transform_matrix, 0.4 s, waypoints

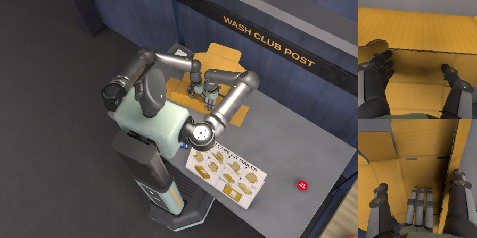R 506 -78 70, 19 1 -98, -98 -2 -19, 126, tips 0 -76 145, 23 80 145, 0 80 145, -23 80 145. L 503 37 19, 0 -1 -100, -1 100 -1, 105, tips 0 63 145, 23 -60 146, 0 -60 147, -23 -61 146. Base. Camera -398 -545 1864, 34 30 -89, 48 -87 -11
right matrix: 0.019 -0.981 0.194 0.506 -1.000 -0.019 0.005 -0.078 -0.002 -0.194 -0.981 0.070; gripper: 0.126; thumb: 0.000 -0.076 0.145; index: 0.023 0.080 0.145; middle: 0.000 0.080 0.145; ring: -0.023 0.080 0.145
left matrix: -1.000 -0.007 0.000 0.503 -0.007 1.000 -0.009 0.037 0.000 -0.009 -1.000 0.019; gripper: 0.105; thumb: 0.000 0.063 0.145; index: 0.023 -0.060 0.146; middle: 0.000 -0.060 0.147; ring: -0.023 -0.061 0.146
base: 0.000 0.000 0.000

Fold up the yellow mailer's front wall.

right matrix: 0.009 -0.983 0.184 0.470 -0.999 -0.001 0.040 -0.103 -0.040 -0.184 -0.982 0.074; index: 0.023 0.072 0.147; middle: 0.000 0.070 0.149; ring: -0.023 0.070 0.148
left matrix: -1.000 0.001 -0.005 0.502 0.001 1.000 -0.008 0.039 0.005 -0.008 -1.000 0.007; gripper: 0.090; thumb: 0.000 0.057 0.147; index: 0.023 -0.059 0.147; middle: 0.000 -0.061 0.147; ring: -0.023 -0.059 0.146
